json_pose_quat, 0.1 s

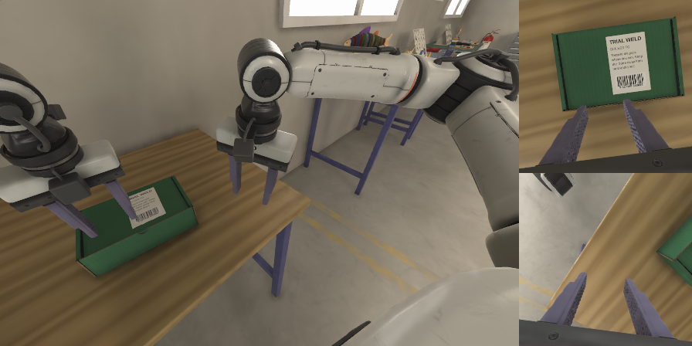R 433 -171 149, 17 1 -99, 73 67 13, 60. L 502 108 138, 16 1 -99, 16 -99 2, 58. Base. Camera 146 -40 461, 69 -36 -63, -47 -88 0
{"right": {"position": [0.433, -0.171, 0.149], "rotation": [0.077, 0.407, 0.910, 0.038], "gripper": 0.060}, "left": {"position": [0.502, 0.108, 0.138], "rotation": [0.001, 0.993, 0.083, 0.083], "gripper": 0.058}, "base": [0.000, 0.000, 0.000]}

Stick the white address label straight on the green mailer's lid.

{"right": {"rotation": [0.078, 0.407, 0.909, 0.037]}, "left": {"position": [0.457, 0.149, 0.144], "rotation": [0.007, 0.993, 0.083, 0.084]}}
